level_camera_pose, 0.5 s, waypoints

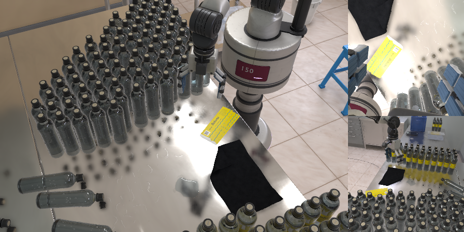R 78 828 838, -1 100 -4, -98 0 21, 112. Camera 2032, -1 75 66, 100 1 0
R520707460499600496402500521112

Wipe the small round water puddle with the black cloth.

R540704437500600492400501509109
